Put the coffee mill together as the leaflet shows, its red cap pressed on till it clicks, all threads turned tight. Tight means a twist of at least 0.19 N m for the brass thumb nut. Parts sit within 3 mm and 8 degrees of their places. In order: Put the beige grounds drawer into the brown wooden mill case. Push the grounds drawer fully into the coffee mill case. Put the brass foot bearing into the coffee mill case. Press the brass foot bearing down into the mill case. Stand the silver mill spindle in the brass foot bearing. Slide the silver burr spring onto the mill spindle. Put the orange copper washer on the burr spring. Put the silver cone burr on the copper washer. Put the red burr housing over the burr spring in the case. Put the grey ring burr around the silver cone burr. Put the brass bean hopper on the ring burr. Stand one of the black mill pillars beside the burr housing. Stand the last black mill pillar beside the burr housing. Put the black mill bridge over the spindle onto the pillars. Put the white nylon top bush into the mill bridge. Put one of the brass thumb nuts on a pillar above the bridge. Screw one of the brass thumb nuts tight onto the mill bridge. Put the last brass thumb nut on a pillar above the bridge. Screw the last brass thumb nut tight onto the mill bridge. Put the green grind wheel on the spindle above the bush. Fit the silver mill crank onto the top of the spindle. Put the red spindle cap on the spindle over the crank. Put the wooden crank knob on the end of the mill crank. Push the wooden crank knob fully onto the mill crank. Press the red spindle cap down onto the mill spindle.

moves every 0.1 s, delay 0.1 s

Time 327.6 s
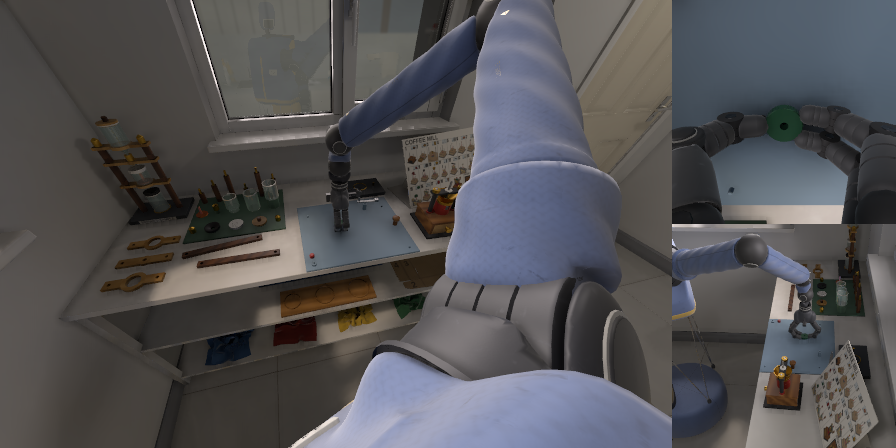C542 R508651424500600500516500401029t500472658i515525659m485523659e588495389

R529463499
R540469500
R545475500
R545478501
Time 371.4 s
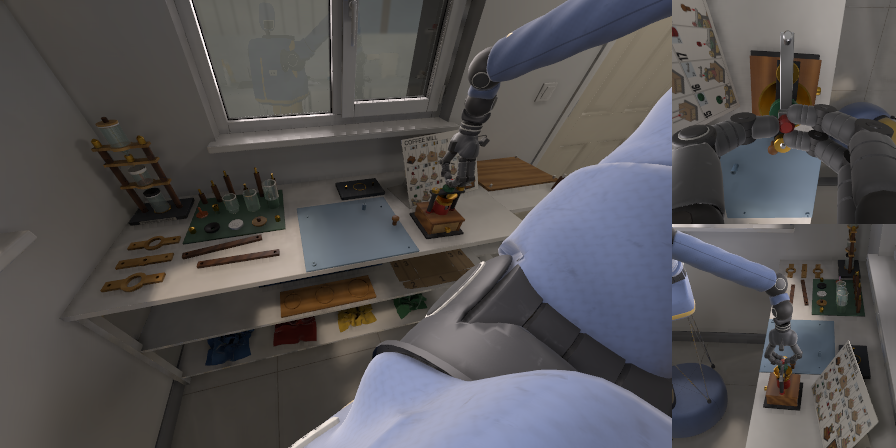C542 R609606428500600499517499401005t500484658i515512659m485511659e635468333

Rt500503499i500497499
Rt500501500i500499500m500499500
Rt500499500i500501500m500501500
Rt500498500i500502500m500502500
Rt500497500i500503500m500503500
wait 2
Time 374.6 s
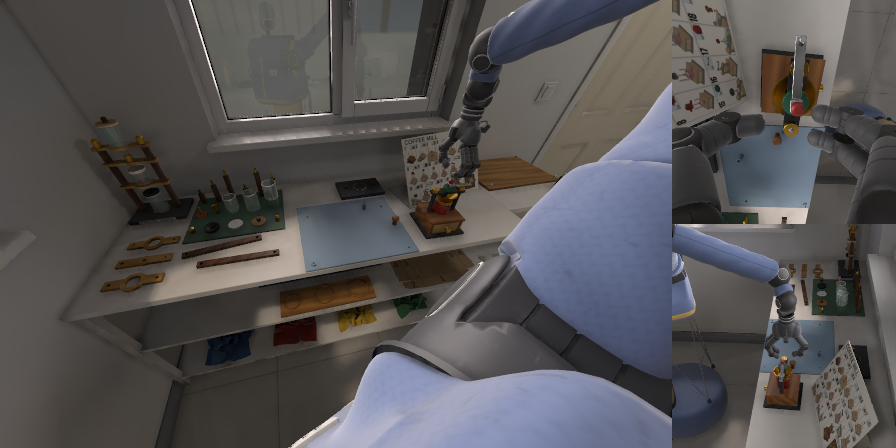C542 R605594431500600500525500403046t500468659i515536662m485536662e631462331

R475510496500482500500
R478511497499482501500
R479509496500482501500
R480507495501482500500i500499500
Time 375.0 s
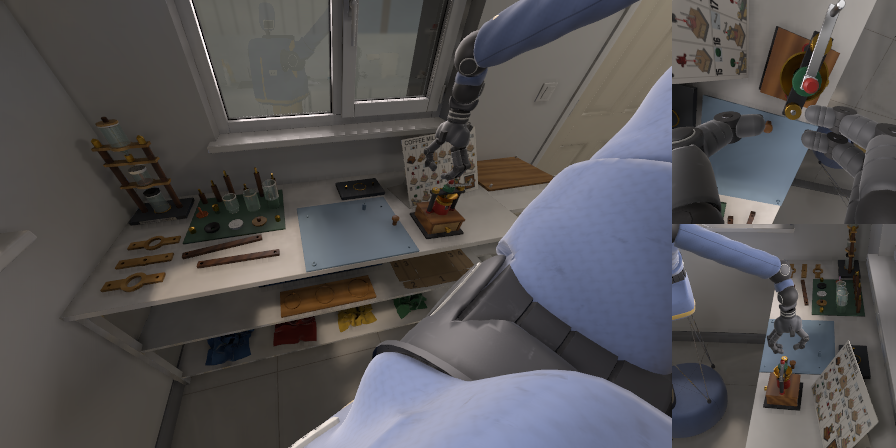C542 R595599429500600500550500413040t500468659i515531660m485531660e628462334

R481507494500482500500
R481507495500482501500
R482507496500482501500
R483507496500482500500
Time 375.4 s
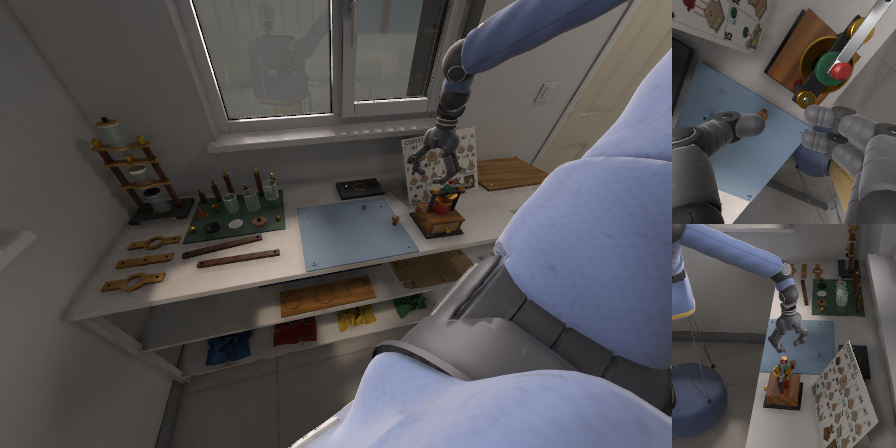C542 R587603428500600500572500430040t500468659i515530660m485531660e624461338

R482507496501482500500
R482507496501482501500
R482507496500482501500
R482507496500482500500e488500512
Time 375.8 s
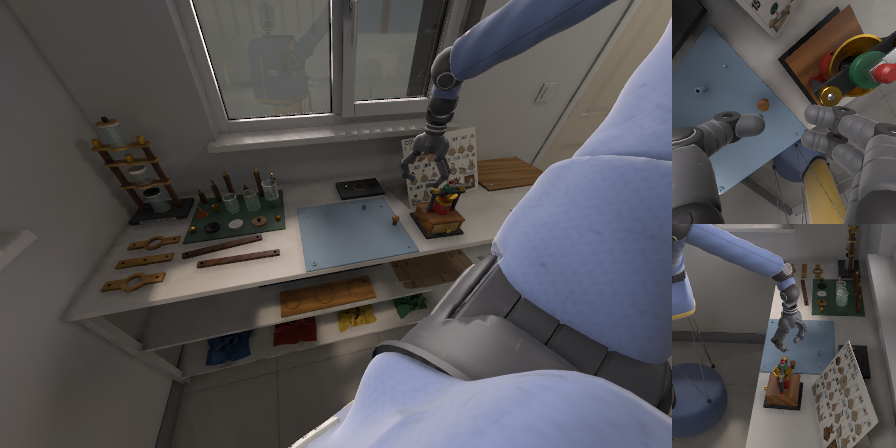C542 R579607427500600500588500452040t500468659i515530660m485531660e620460341

R482508496500482500500e488500512
R482509496500482501500e490502512
R483511496500482501500e492504513
R484513496500482501500
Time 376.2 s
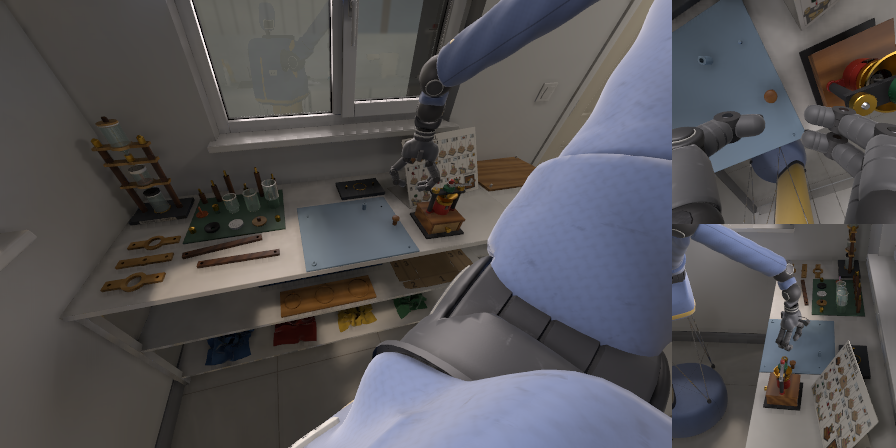C542 R572611426500600500598500478040t500468659i515530660m485531660e614459346

R486516496500482500500
R488519496501482500500
R490523497501482501500
R494527498500483501500
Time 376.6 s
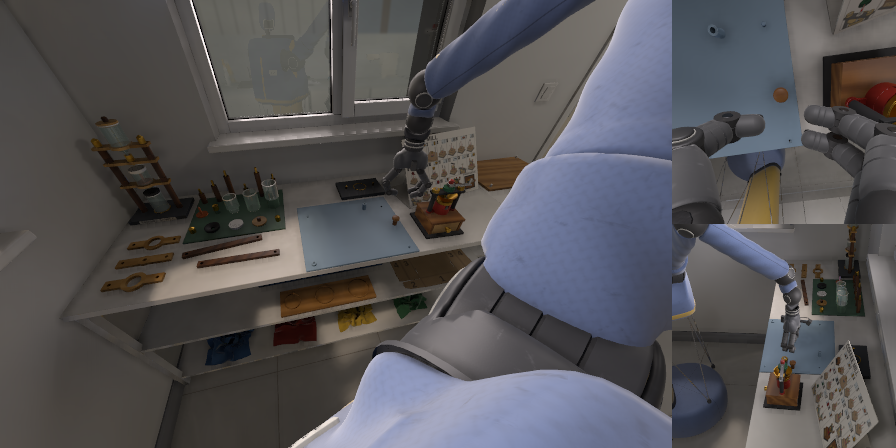C542 R567620425500600500600500505040t500468659i515530660m485531660e611462352

R497533498500488501500
R499536499501495500500
R500531498
R500521498
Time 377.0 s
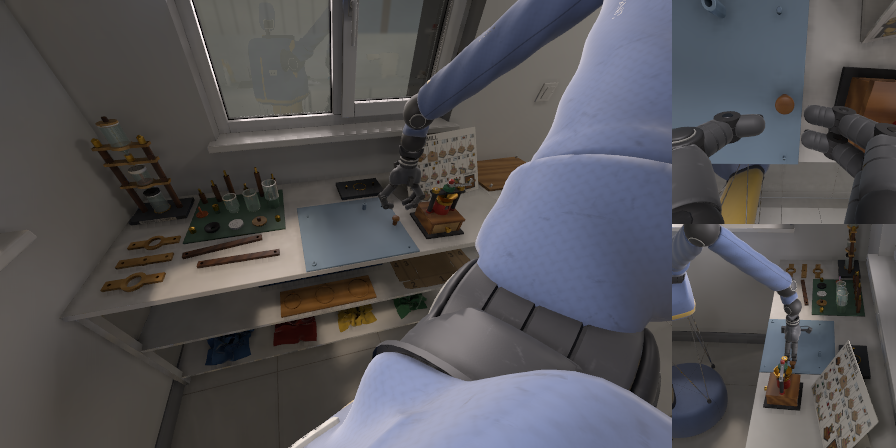C542 R566635425500600500599500517040t500468659i515530660m485531660e610470360

R500510498
R500502498
hold
hold
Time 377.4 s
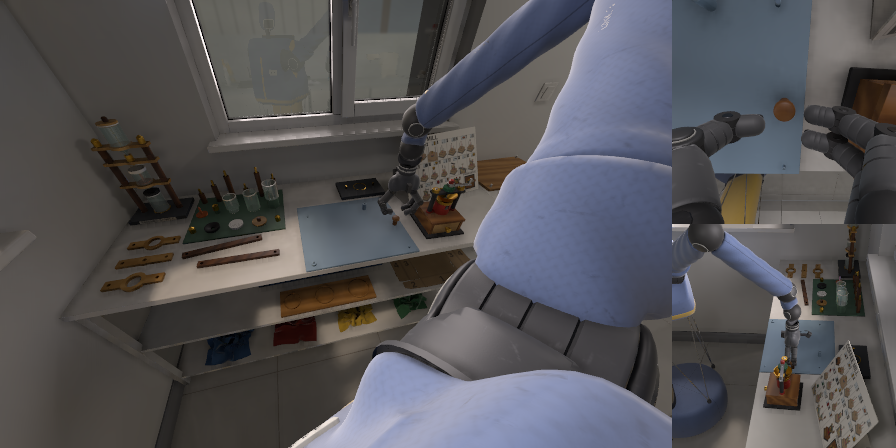C542 R566638425500600500599500516040t500468659i515530660m485531660e611472362

R500507499
R500516499
R500519499
R501517499
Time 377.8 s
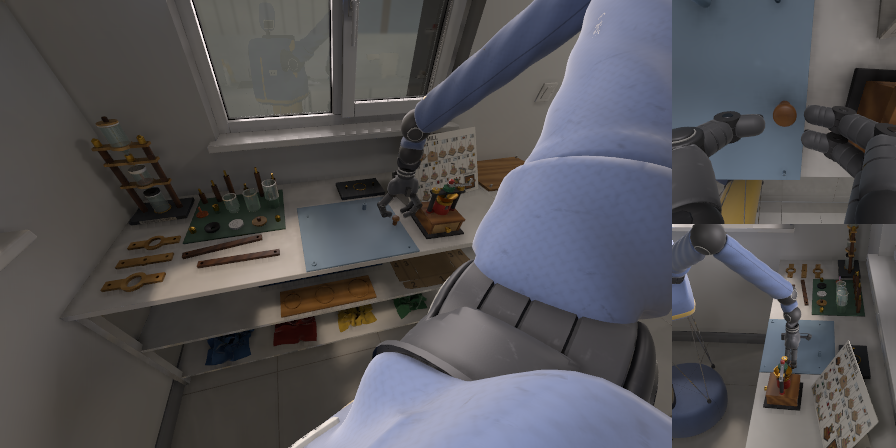C542 R566644425500600500599500516040t500468659i515530660m485531660e611476365

R500512499
R500507498
R500502498
hold
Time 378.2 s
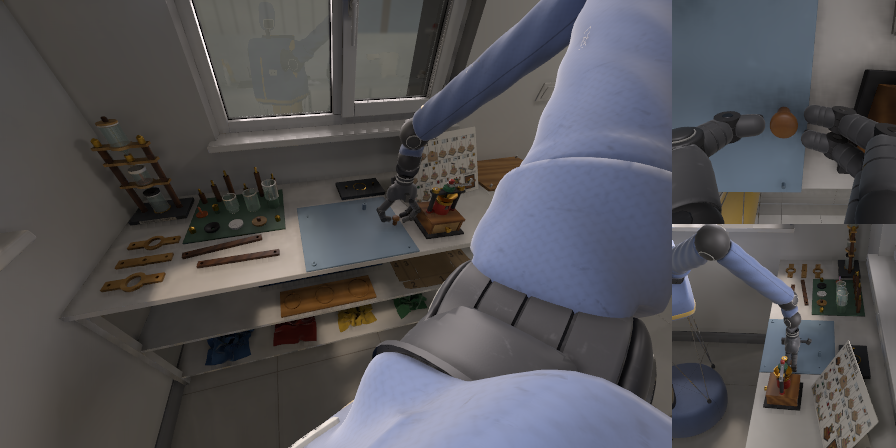C542 R566648425500600500599500516040t500468659i515530660m485531660e611479367

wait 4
R499498499
hold
hold
hold
Rt500505500i500495500m500495500
hold
Rt500504500i500495500m500495500
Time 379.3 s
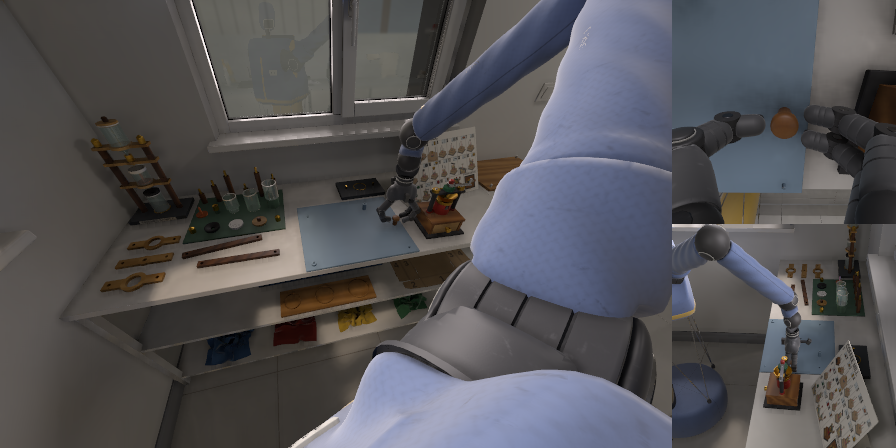C542 R566648425500600500599500516037t500470659i515529660m485529660e611479367

Rt500503500i500495500m500495500
Ri500495500m500495500
Rt500503500i500495500m500495500
Rt500503500i500495500m500495500
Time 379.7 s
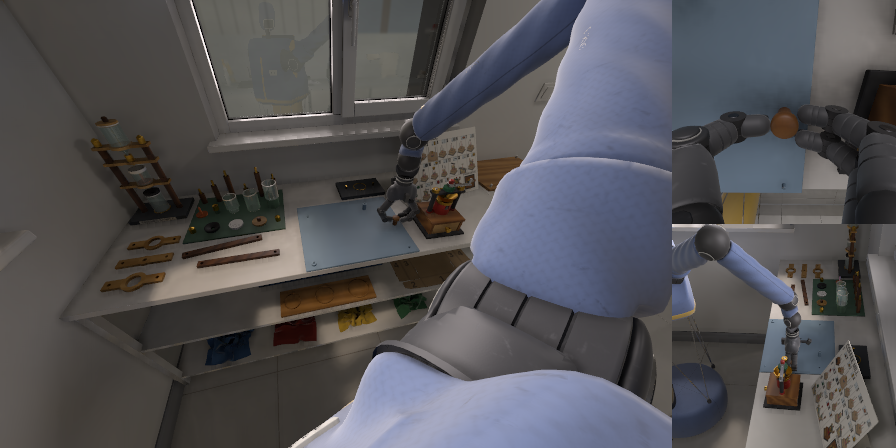C542 R566648425500600500599500516026t500474659i515522660m485523660e611479367

Rt500504500i500495500m500495500
Rt500499500i500501500m500495500
Rt500501498i500499499m500499499
Rt500504497i500497498m500499498
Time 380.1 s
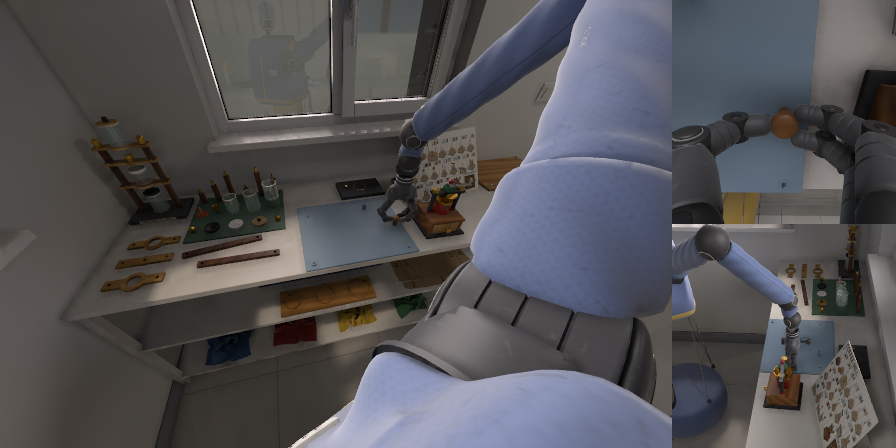C542 R566648425500600500599500516021t500475659i515520660m485518661e611479367

Ri500496498m500499498
R500498499m500498499
Rt500504499i500496499m500497499
hold
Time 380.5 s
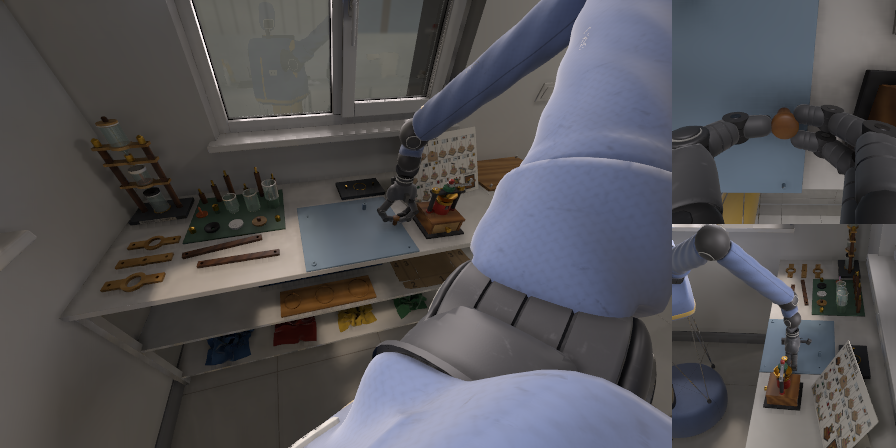C542 R566648425500600500599500516020t500477658i515519660m485519659e611479367

hold
Rt500505498i500495498m500496499
R500493499
R500484499
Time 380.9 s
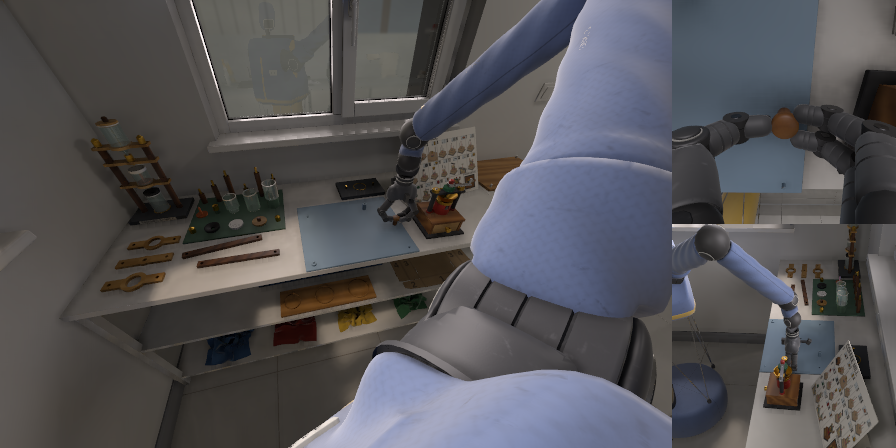C542 R566648425500600500599500516019t500477658i515519660m485518660e611478367

R500471498e498484489
R500458498i500495498e496475482
R499448499
R499444499
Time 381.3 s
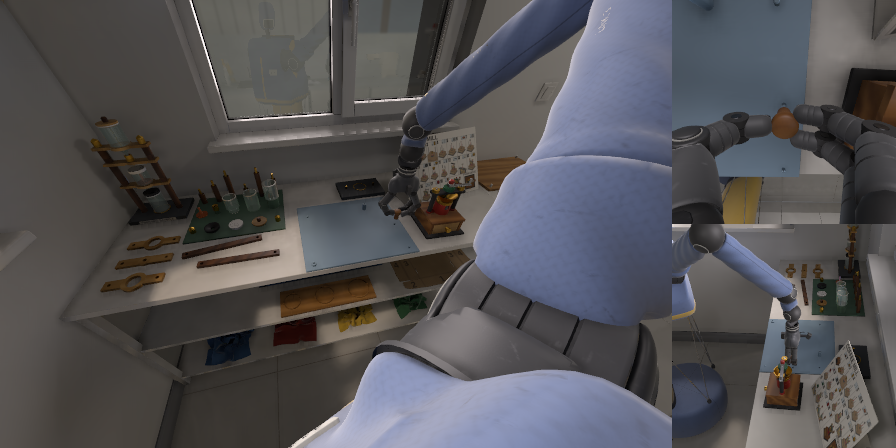C542 R566634425500600501599500516019t500477658i515519660m485518660e610467358

R502445499t500506497i500494497m500496498
R506445501m500495498e517489473
R514448501500499500500e534504475
R524454502t500506498e527502476
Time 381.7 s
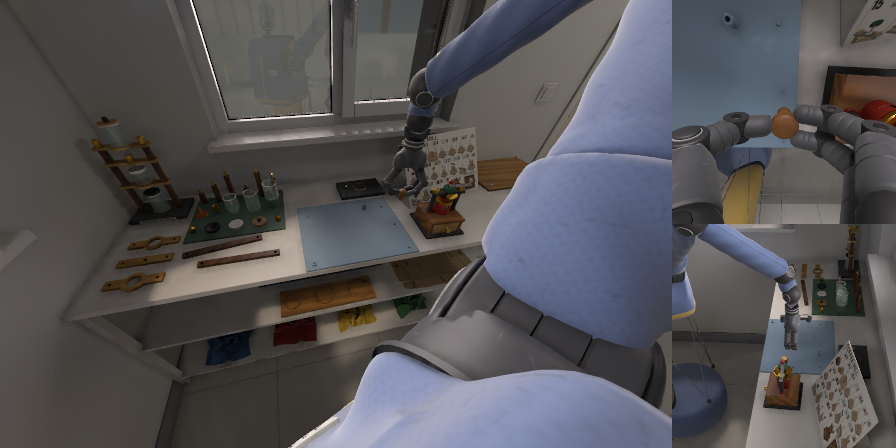C542 R568611426500600501599500516019t500477658i515518660m485518660e618461344

R534460503500500499500e522501478
R540469503e523506481
R547478504e519505484
R553487505500500499500e512501487
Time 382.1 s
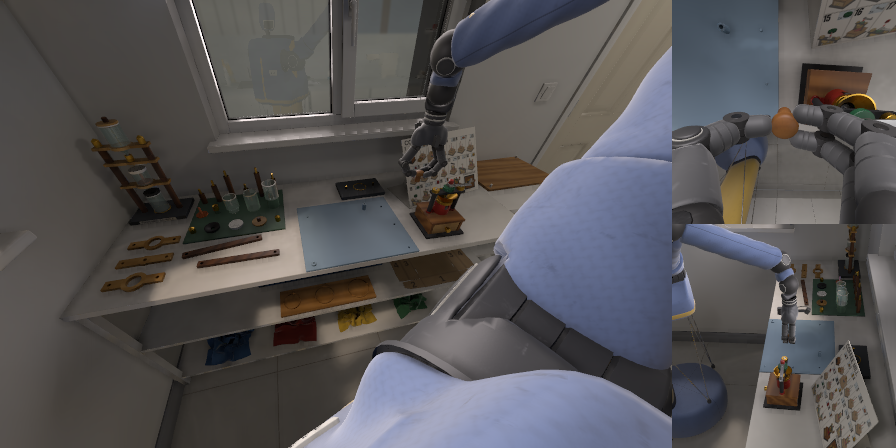C542 R583595427500600501599500517018t500477659i515518660m485517660e628461333

R553492505e507499490
R553494505
R553494504
R554494504501500499500
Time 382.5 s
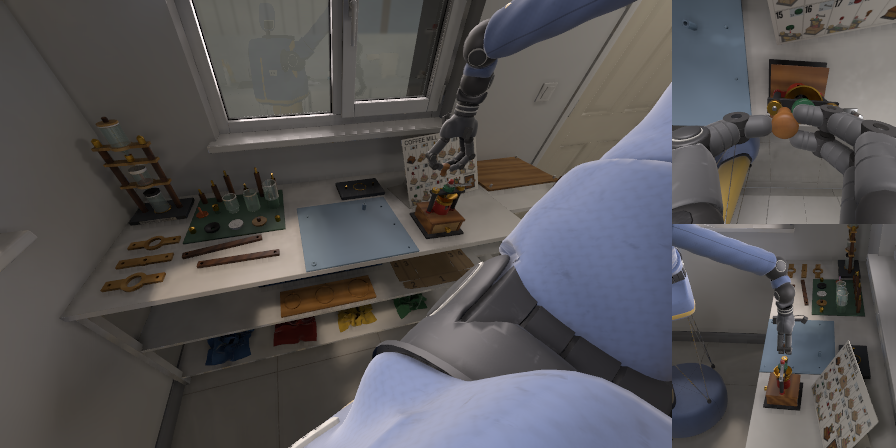C542 R606593430500600501599500517018t500477659i515518660m485517660e630460327

R551497504
R545501503
R533507502
R517512501
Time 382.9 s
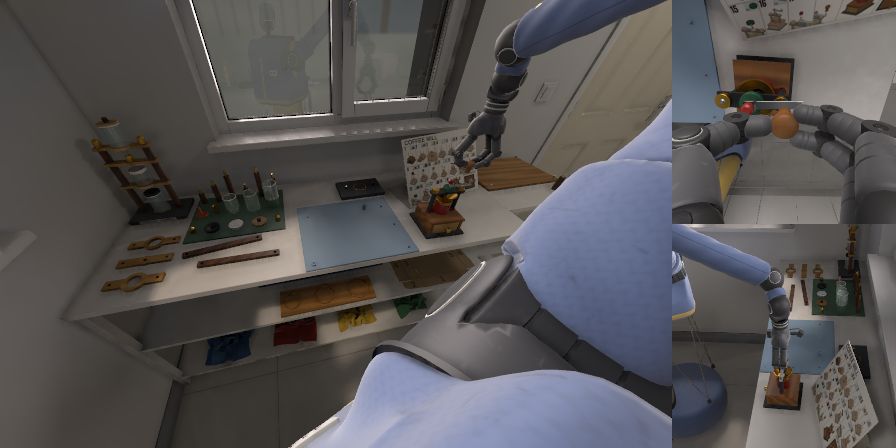C542 R627593432500600502599500517018t500477659i515518660m485517660e633461326

R505511499
R501505498
hold
hold
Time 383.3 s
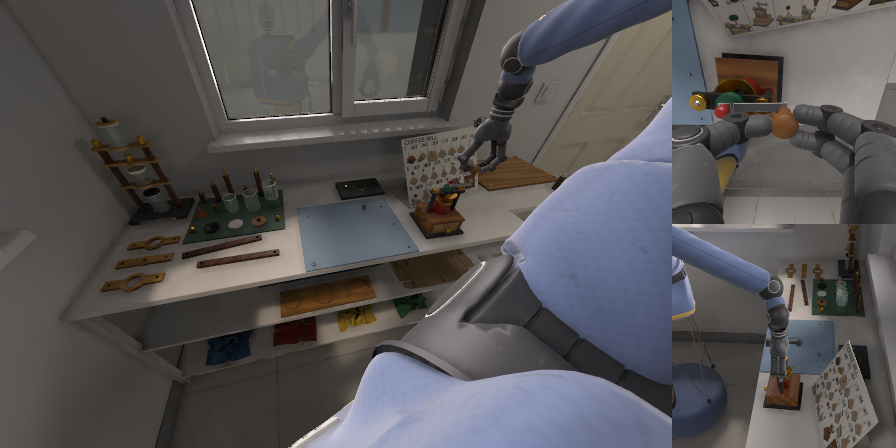C542 R630597432500600502599499517018t500477659i515518660m485517660e634463327

hold
R500500499499500501500
R501501499498500505500
R501502499498500506500
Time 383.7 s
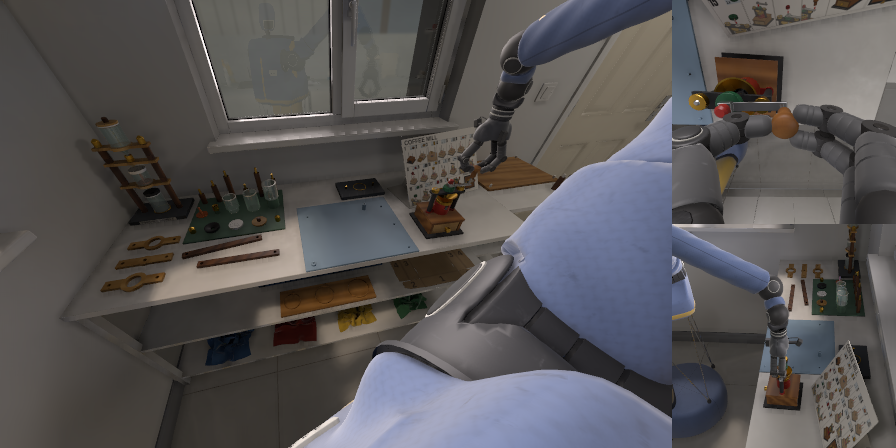C542 R630597432499600501599501517018t500477659i515518660m485517660e635464328

R501503499
R500503498
R499503498
R499503498
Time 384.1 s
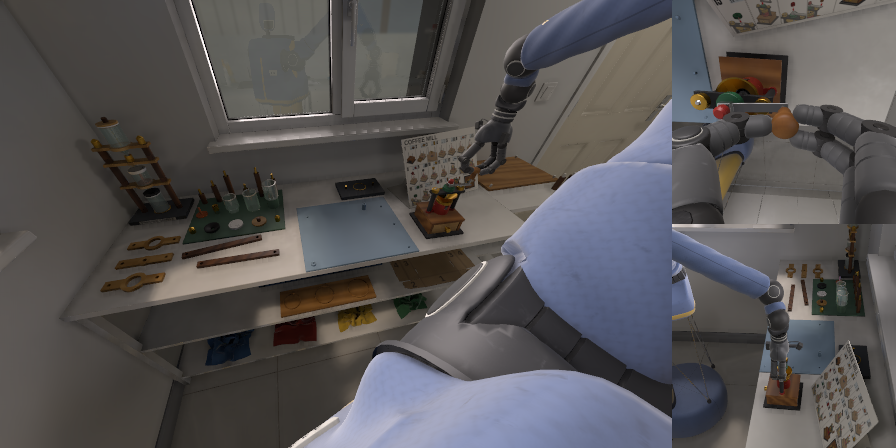C542 R630599432495600499598505517018t500477659i515518660m485517660e636465328

R500498499
hold
R499499499
R499499498
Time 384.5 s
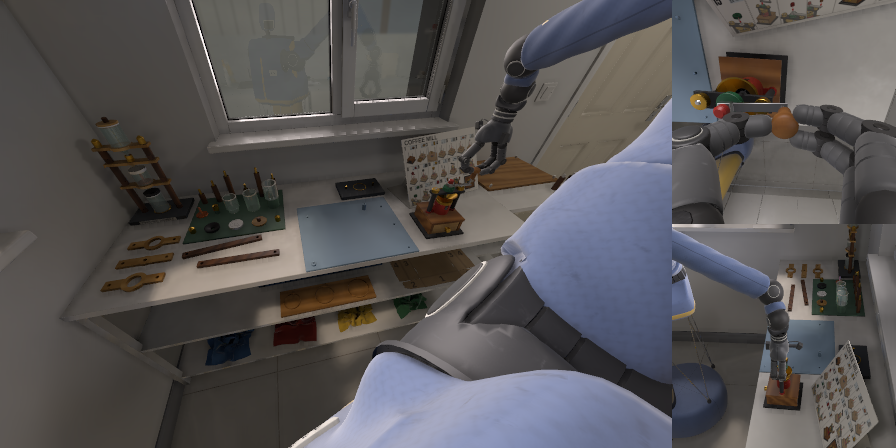C542 R630599432495600499598505517018t500477659i515518660m485517660e636465328

hold
hold
hold
R499496499
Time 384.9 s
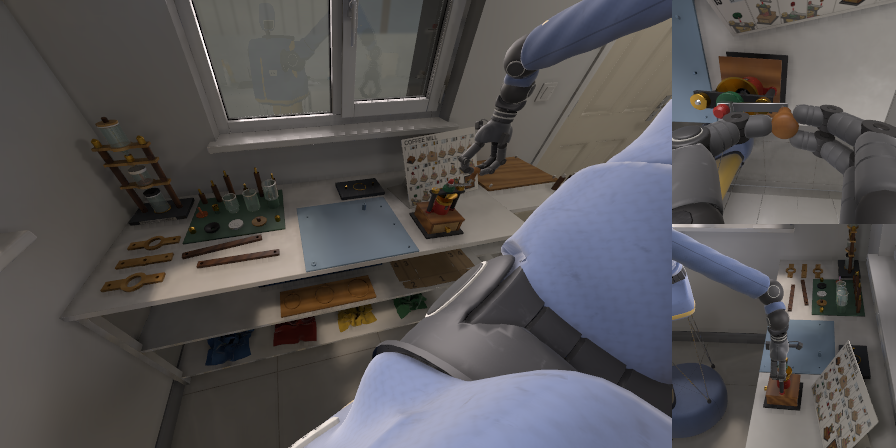C542 R630599432495600499598505517018t500477659i515518660m485517660e636465328

R499494499
R499493498
R500493498
R500494498
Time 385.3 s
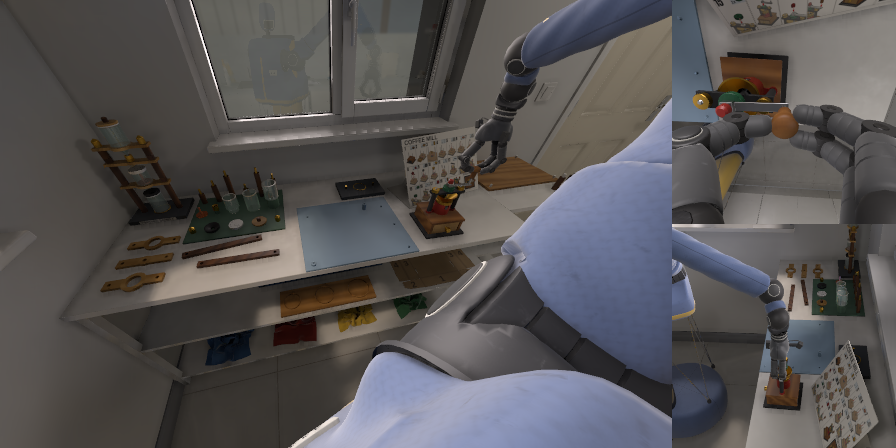C542 R630597432495600499598505517018t500477659i515518660m485517660e635464327

R500496499499500500500
R500498499
hold
hold
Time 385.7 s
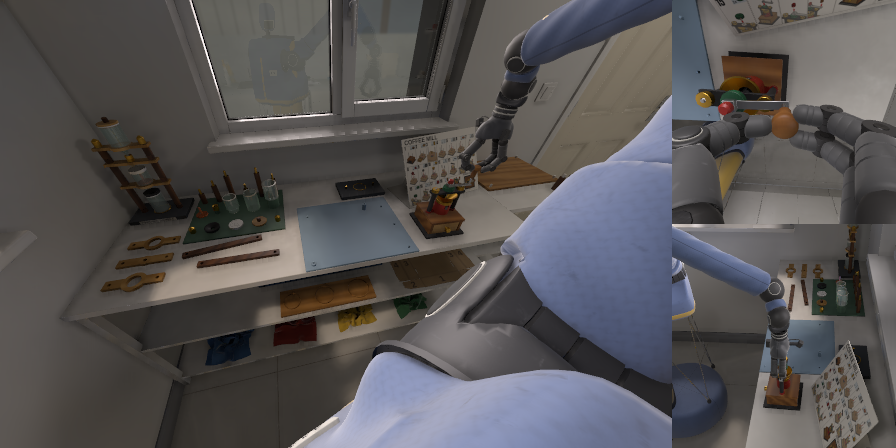C542 R630596432495600498598506517018t500477659i515518660m485517660e634464328

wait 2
R500498498
hold
R500498498
hold
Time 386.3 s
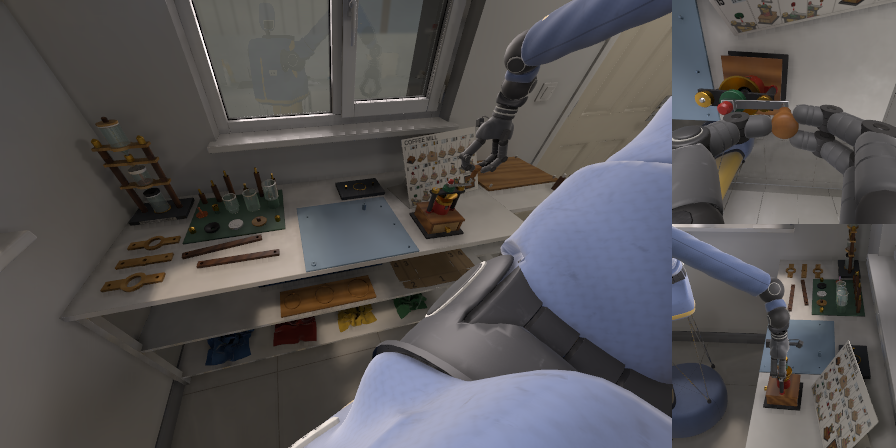C542 R630596432495600499598506517018t500477659i515518660m485517660e634464328

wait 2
R500500498500500501500
R499501498
R499501499
R499502499499500500500
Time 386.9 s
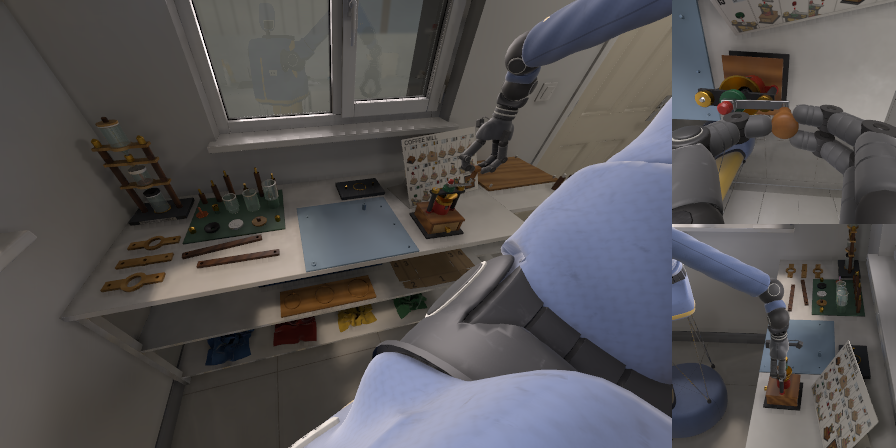C542 R630597432494600498598506517018t500477659i515518660m485517660e635464328

R499503498
R499504498
R500503498
R500502498
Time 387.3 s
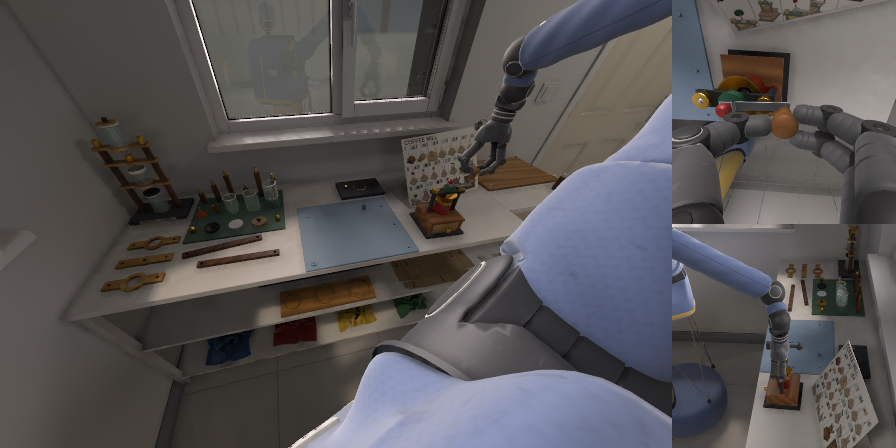C542 R630599431494600497598507517018t500477659i515518660m485517660e635465329

hold
hold
hold
Rt500503499i500497499m500498499
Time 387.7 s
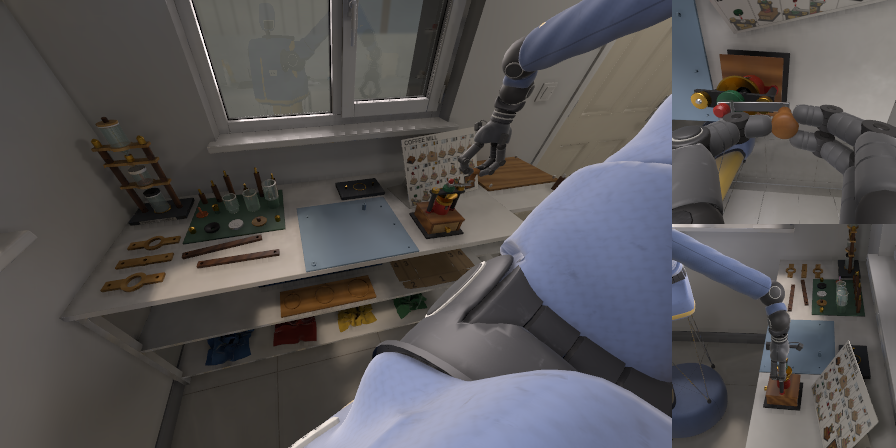C542 R630599432494600497598507517018t500477659i515518659m485517660e635465329

Rt500500501i500499500m500499500
Rt500498500i500501500m500501500
Rt500497500i500503500m500503500
Rt500496499i500504500m500505500
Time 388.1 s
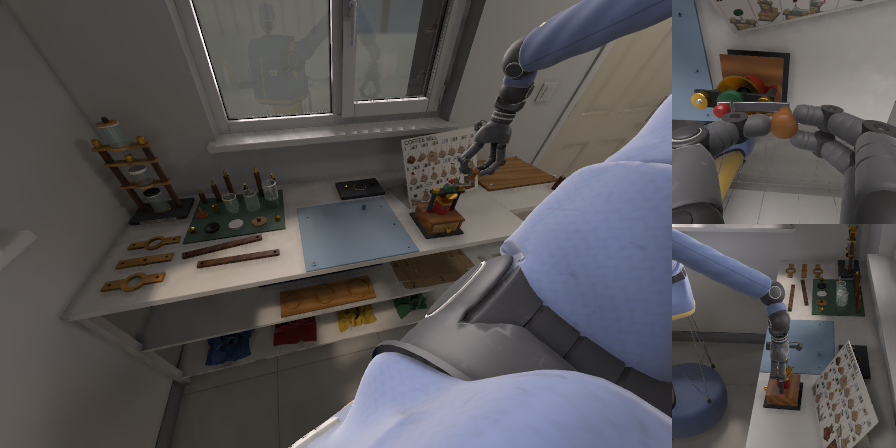C542 R630600432494600497598507517022t500475659i515520660m485519660e635465329

Rt500493500i500509500m500510500
Rt500487503i500516504m500517504
Rt500487510i500518512m500518512
Rt500490511
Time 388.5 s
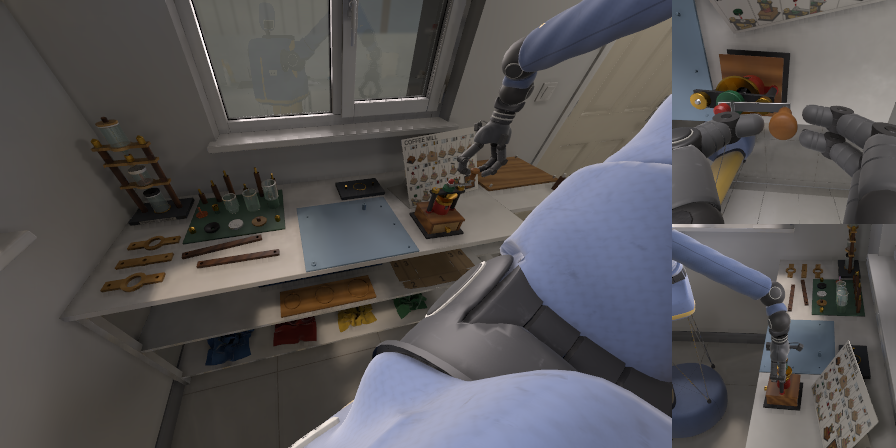C542 R630600431494600497598507517051t500462663i515535665m485535665e635466329

Rt500495507i500507507m500507507
hold
Rt500498501i500501501
Rt500500499
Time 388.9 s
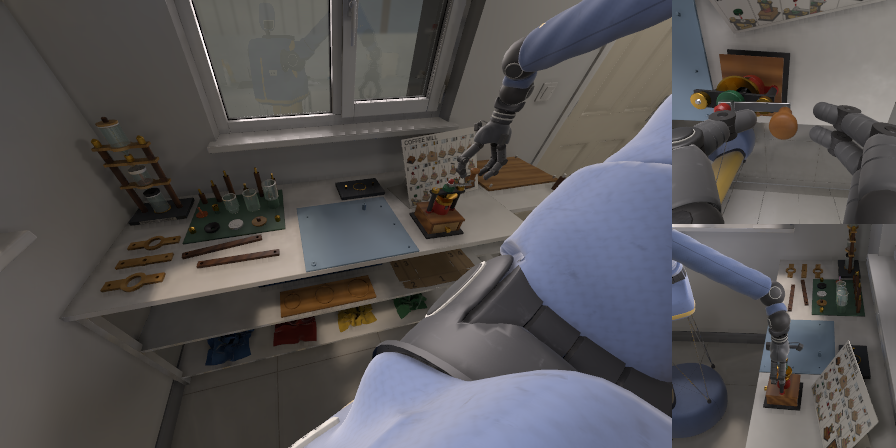C542 R630600431494600497598507517063t500457671i515542672m485542672e635466329

Rt500501499
Rt500501500
R500498499t500499501
R500495499
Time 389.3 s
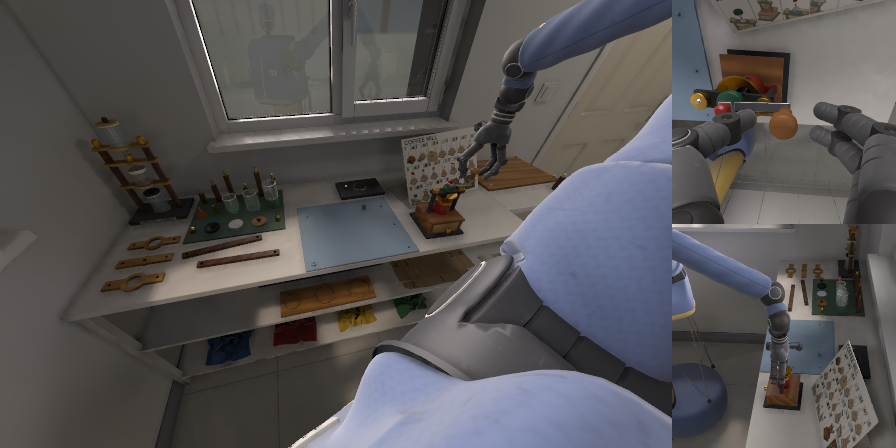C542 R630600432494600497598507517063t500457671i515543672m485542672e635466329

R500488499
R499483498501500498500
R499481498501501495500
R498480498501503492500
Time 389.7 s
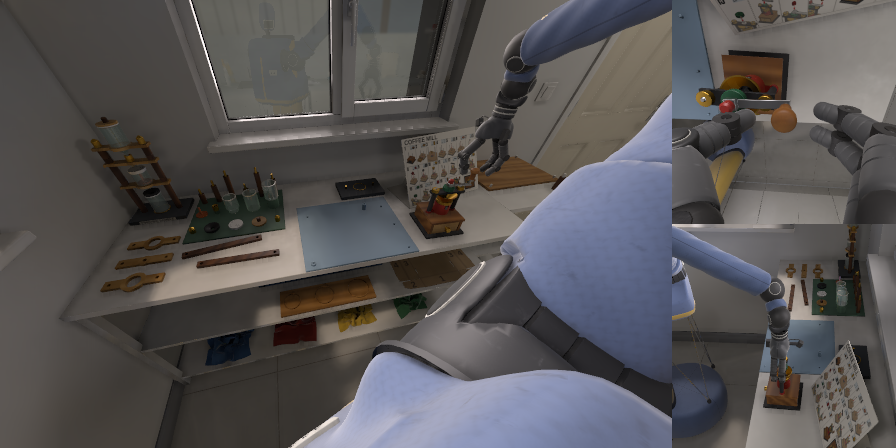C542 R630594431497600498599503516064t500456671i515543672m485542672e632462328

R498480499501504489500
R495484498502503488500
R490489496502504487500e483491509
R485495493502504486500e491501512
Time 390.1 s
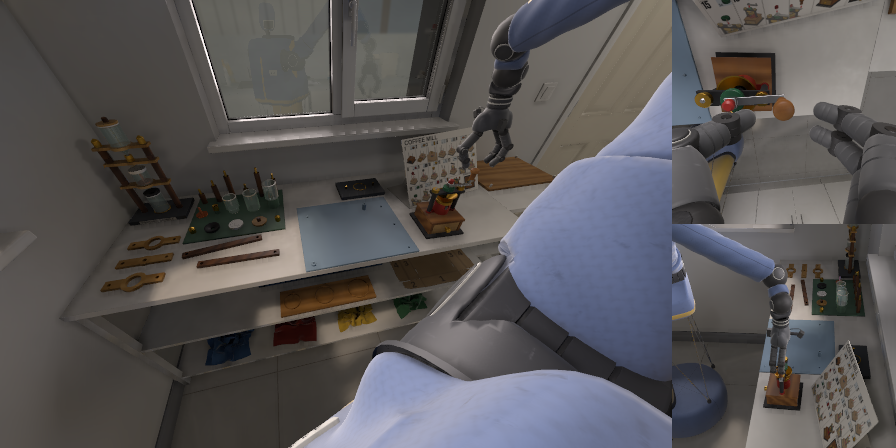C542 R628588431514599500598486510064t500456671i515543672m485542672e624455329

R483501493502504486500e496507517
R483505493501504487500e499512520
R484506494501504488500e495510522
R486508494501503491500e490507521
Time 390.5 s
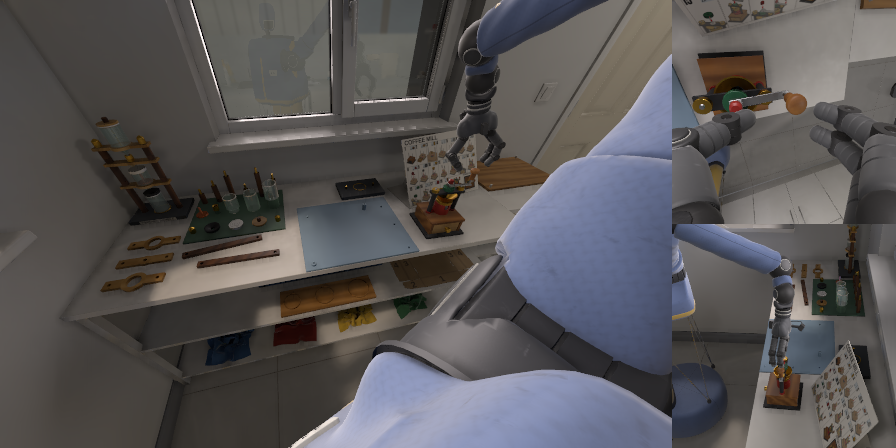C542 R621590429533594501594467504064t500456671i515543672m485542672e622457334

R490509495501502494500e491505518
R495507496500501497500e495506514
R499503498500500499500
hold
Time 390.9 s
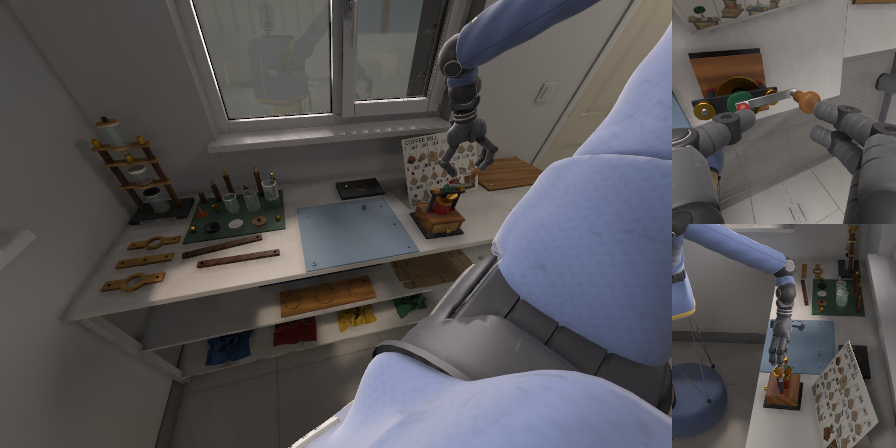C542 R619593428539592501592461502064t500456671i515543672m485542672e619458338

hold
hold
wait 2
R499499499
hold
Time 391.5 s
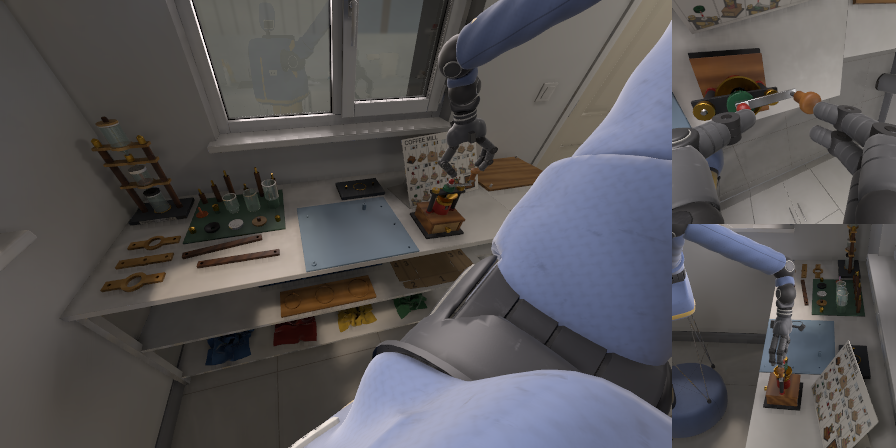C542 R619593428539592501592461502064t500456671i515543672m485542672e619458339

hold
hold
R500501498
R500503498500501499500
R500504499
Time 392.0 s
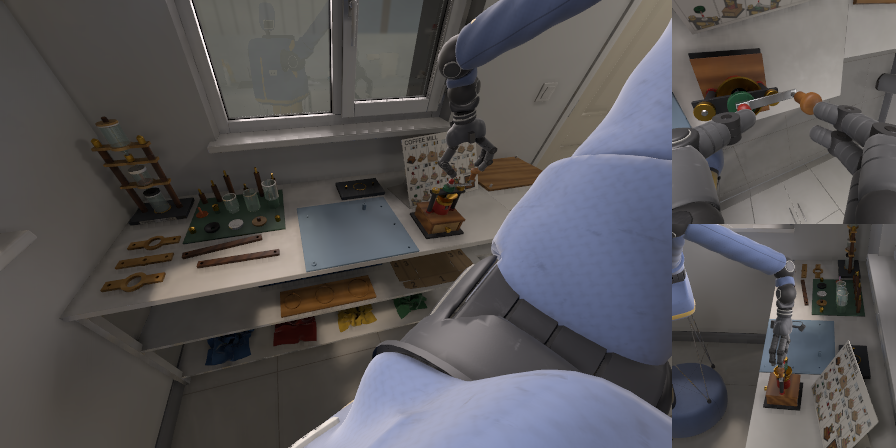C542 R619594428539592501592461502064t500456671i515543672m485542672e619458340

R500503499500500499500
R500503498500500499500
R501504498
R501506499t500497501
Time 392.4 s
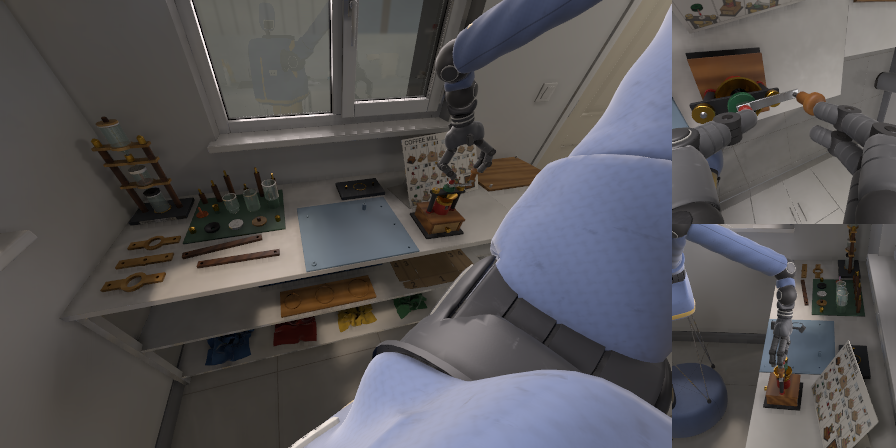C542 R619595428540592500592460501062t500458670i515543672m485542672e619459341

R501507499t500496501
R502509499
R502510499500500500500t500494502
R503510499500500501500t500493502
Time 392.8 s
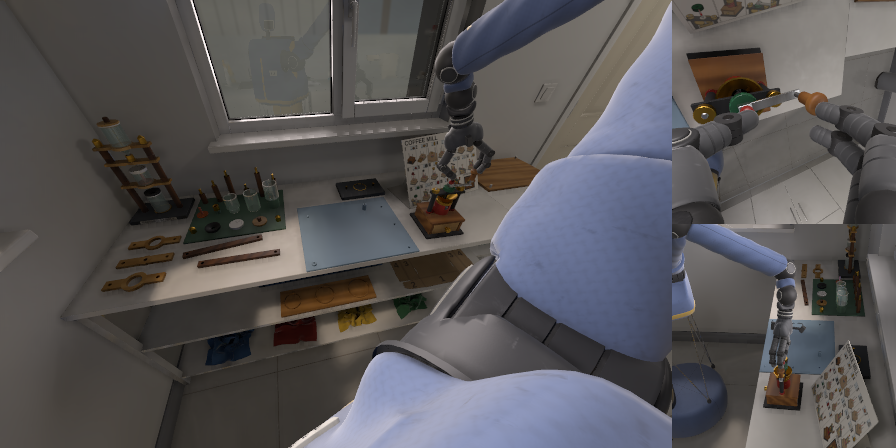C542 R619596429540592501592460501061t500460669i515545672m485542672e620460342

R503511499500500501500t500491503i500496500
Rt500490503
Rt500489504i500494501
Ri500494501
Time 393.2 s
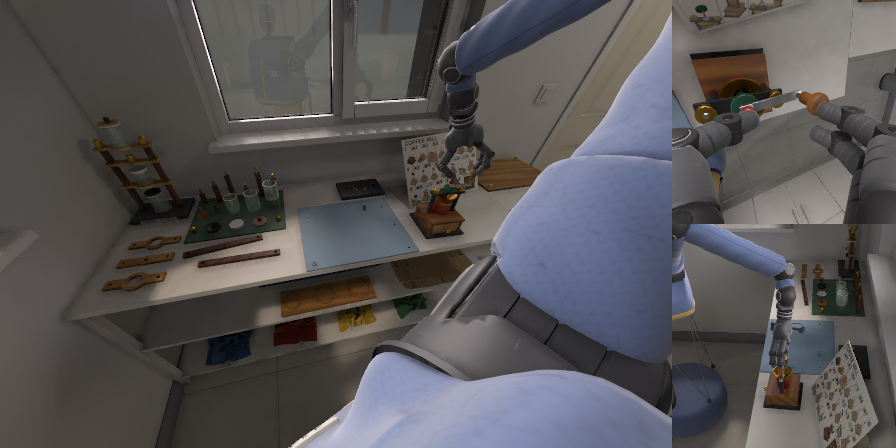C542 R619596429538593501593462501062t500460669i515546672m485542672e621460341

Ri500493501
Rt500489504i500492501
R502510498500500501500
R502511498500500503500t500488504i500492500
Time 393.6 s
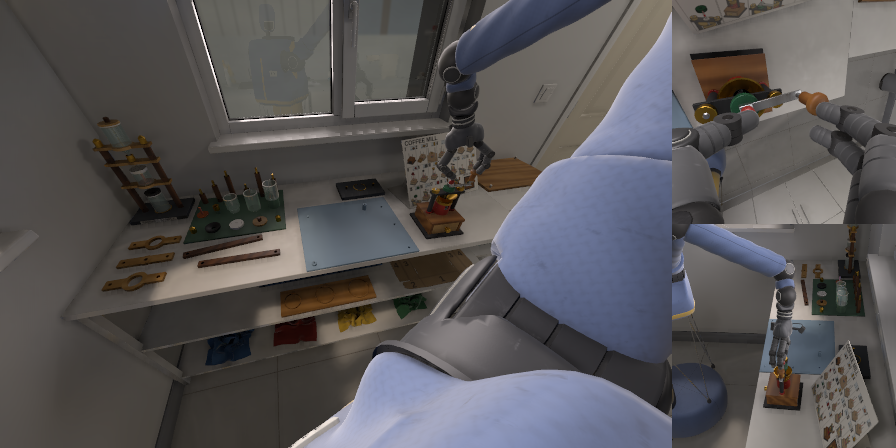C542 R619596429537593501593463501061t500460669i515545673m485542672e622460341

R502511498499500503500i500492500
R502511498499500503500
hold
Ri500493501
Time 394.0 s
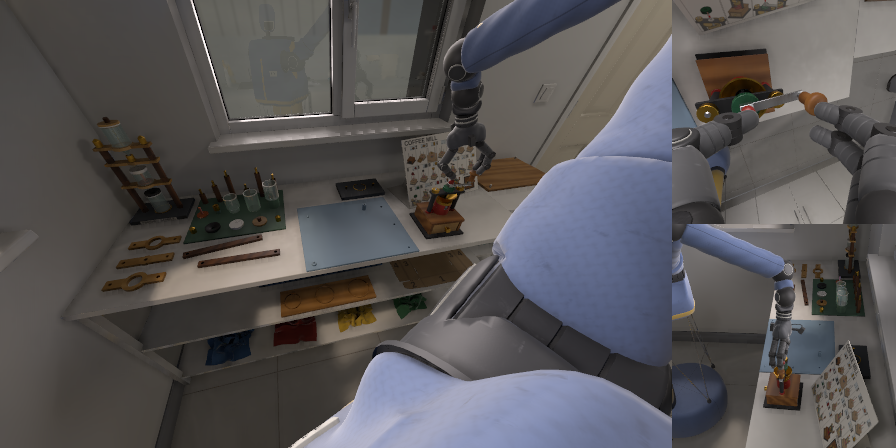C542 R619596429533594501594467501061t500460670i515543672m485542672e624461339

Rt500488503
hold
hold
R501510498499500502500t500487503i500496502
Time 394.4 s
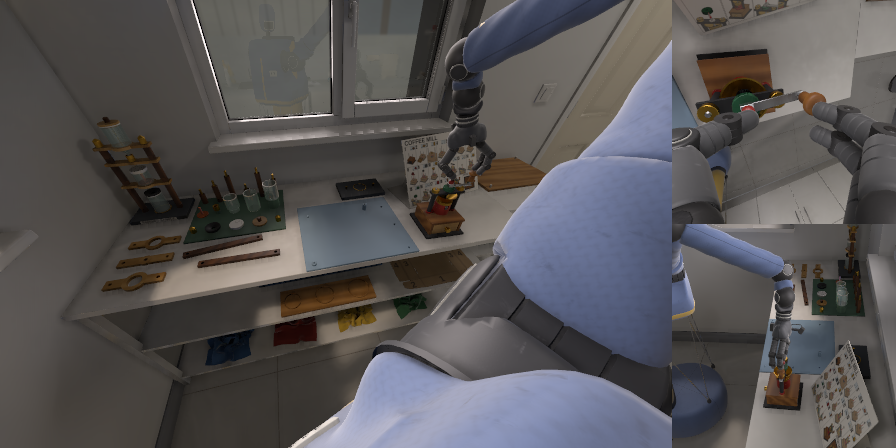C542 R619596429533594501594467501060t500460669i515541672m485542672e624461339

R501511498499499504500
R501511498499499505500i500497502
R500511498499500504500i500498502
hold
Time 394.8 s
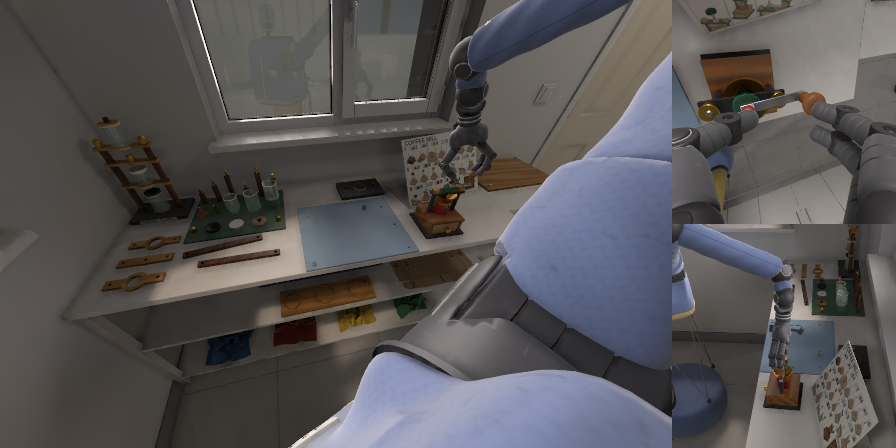C542 R619596429529596501596471502060t500459670i515540672m485542672e627462337

Ri500499502
Rt500487502
Ri500500502
hold
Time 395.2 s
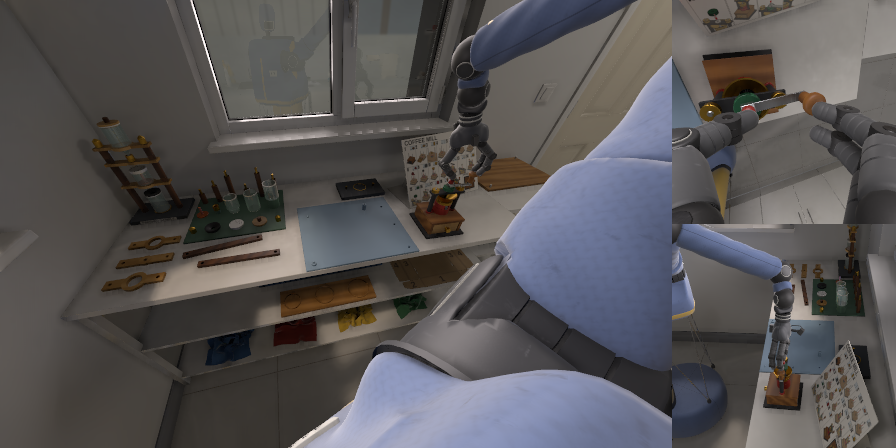C542 R619597429528596501596472502060t500459669i515541672m485542672e627462337

R499510498499499503500i500500502
R499510498499499504500i500500502
R500510498499500504500
R500510498499500504500
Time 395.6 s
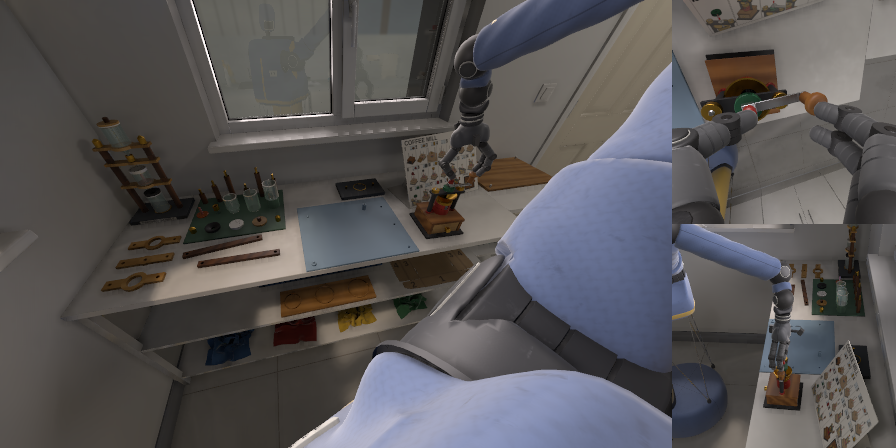C542 R619597429525597501597475502063t500458669i515544673m485542672e629463336

R499510498
Rt500489502i500497501
hold
Rt500491502i500496500
